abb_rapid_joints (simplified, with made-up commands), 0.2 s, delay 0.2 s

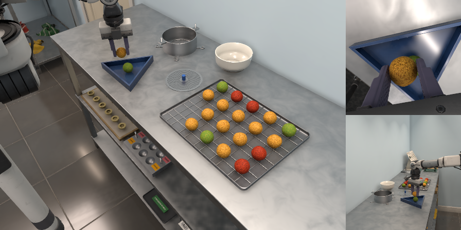R joints -78 105 96 115 79 78 92, 657 158 924, 0 0 -100, 79 -61 0, 38. Torso joints 643. Base. Camera 116 -661 1495, 50 52 -69, 68 -73 -6
MoveAbsJ [-78.0,104.7,95.8,115.2,79.0,78.4,92.1], v10, fine, tool0;
g_MoveTo 37.8;
Set_torso [643.1];
Set_base [0.0,0.0,0.0];

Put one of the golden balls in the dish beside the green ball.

MoveAbsJ [-78.4,104.0,97.0,114.2,80.2,77.9,93.4], v30, fine, tool0;
g_MoveTo 34.5;
Set_base [-0.2,0.2,0.0];
